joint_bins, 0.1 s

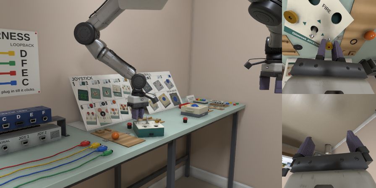R joints 59 -6 -88 50 62 -74 60, 537 87 247, 0 0 -100, 0 100 0, 94. L joints -55 9 -1 109 5 -56 133, -6 273 84, -3 0 -100, -79 -62 3, 21. Torso joints 735. Base. Camera -45 -825 362, 5 99 -15, 100 -5 1

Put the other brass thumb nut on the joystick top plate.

128 128 128 128 128 128 128 255 129 128 128 126 128 129 128 35 128 128 128 128
